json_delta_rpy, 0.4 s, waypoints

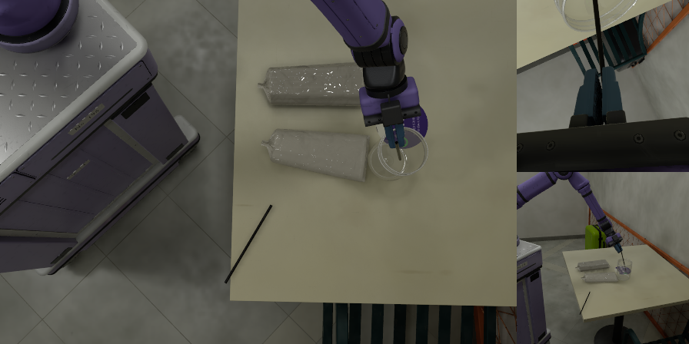R 553 -732 206, -24 -70 -67, 77 -56 31, 5. Camera 232 -694 1050, 11 10 -99, 72 -69 1

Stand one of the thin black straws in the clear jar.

{"arm": {"position": {"x": 5.3, "y": -4.0, "z": -39.5}, "rotation": {"roll": 0.0, "pitch": 0.0, "yaw": 0.1}, "grip": 0.00}}
